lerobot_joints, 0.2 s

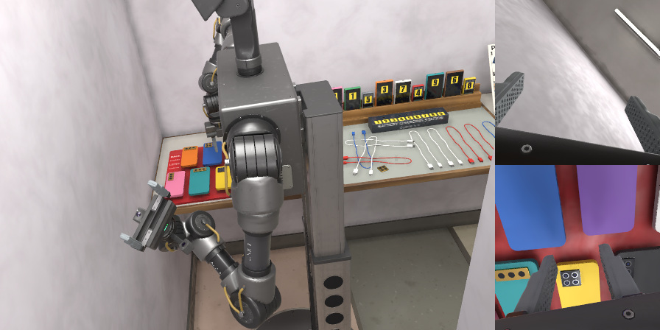R joints 10 95 -68 119 -34 -20 9, 191 -548 940, 0 -1 -100, -99 -10 0, 46. L joints 4 14 -42 137 70 48 -136, 318 329 1371, 6 55 83, -52 -70 50, 110. Torso joints 923. Base. Camera 72 1082 1972, 2 -82 -57, -99 7 -13
{"right_j1.pos": 10.4, "right_j2.pos": 94.6, "right_j3.pos": -68.3, "right_j4.pos": 118.8, "right_j5.pos": -34.4, "right_j6.pos": -20.0, "right_j7.pos": 9.2, "right_grip.pos": 42, "left_j1.pos": 4.1, "left_j2.pos": 13.8, "left_j3.pos": -41.6, "left_j4.pos": 137.2, "left_j5.pos": 70.2, "left_j6.pos": 48.2, "left_j7.pos": -136.1, "left_grip.pos": 100, "t1.pos": 923.0, "forward.pos": 0.0, "left.pos": 0.0, "turn_left.pos": 0.0}

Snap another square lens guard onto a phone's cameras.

{"right_j1.pos": 4.9, "right_j2.pos": 99.4, "right_j3.pos": -78.8, "right_j4.pos": 120.8, "right_j5.pos": -17.1, "right_j6.pos": -20.2, "right_j7.pos": 0.4, "right_grip.pos": 42, "left_j1.pos": 4.2, "left_j2.pos": 13.8, "left_j3.pos": -41.6, "left_j4.pos": 137.3, "left_j5.pos": 70.0, "left_j6.pos": 48.1, "left_j7.pos": -136.4, "left_grip.pos": 100, "t1.pos": 921.8, "forward.pos": 0.2, "left.pos": 0.0, "turn_left.pos": 0.0}
